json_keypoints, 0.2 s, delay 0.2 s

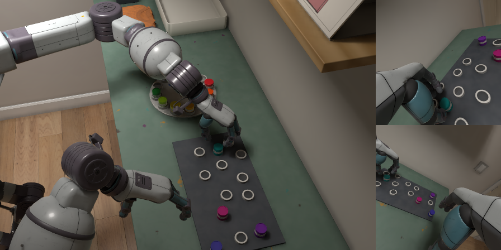R 681 -307 226, 0 0 -100, 100 0 0, 119, tips 21 -14 152, 30 130 154, 6 130 155. L 881 33 83, 0 1 -100, -97 25 1, 39, tips 21 -28 153, 34 -88 155, 9 -88 154. Base. Camera 732 -805 1088, 4 67 -74, 100 -6 0
{"right": {"points": [680.9, -306.5, 346.4, 611.4, -306.7, 226.4, 750.4, -306.7, 226.4], "thumb": [21.3, -13.6, 151.9], "index": [29.9, 129.6, 153.6], "middle": [5.7, 130.3, 154.5]}, "left": {"points": [881.9, 32.1, 202.6, 852.5, 40.5, 82.9, 910.1, 25.8, 82.4], "thumb": [21.0, -28.3, 153.1], "index": [33.9, -88.3, 154.5], "middle": [9.1, -87.9, 154.1]}, "base": [0.0, 0.0, 0.000]}

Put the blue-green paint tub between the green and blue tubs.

{"right": {"points": [680.4, -306.1, 346.7, 611.0, -306.1, 226.7, 750.0, -306.1, 226.8]}, "left": {"points": [885.2, 30.0, 192.0, 856.7, 37.6, 71.9, 914.4, 22.3, 72.1], "thumb": [21.1, -28.0, 153.1], "middle": [9.0, -87.1, 154.0]}, "base": [-0.2, 0.1, 0.000]}
